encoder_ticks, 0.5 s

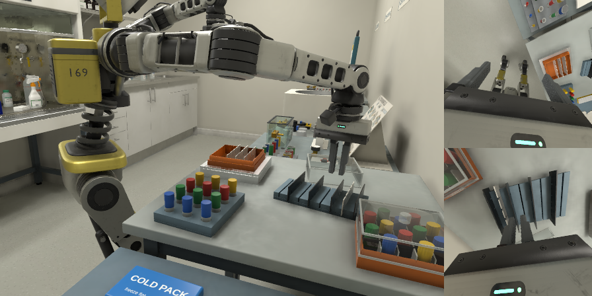R joints 94 77 -104 75 -86 81 -29, 421 -534 91, 0 1 -100, -46 89 1, 12. L joints 119 18 -90 89 117 -99 73, 402 26 326, 0 0 -100, 0 -100 0, 110. Torso joints 439. Base. Camera -175 -983 337, 50 82 -28, 86 -51 3
3121,2921,865,2906,1070,2969,1717,12,3398,2248,1023,3060,3383,925,2883,110,439,0,0,2048

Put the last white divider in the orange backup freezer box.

3073,2873,864,2772,1097,2931,1627,12,3398,2248,1023,3059,3383,925,2883,110,439,0,0,2048
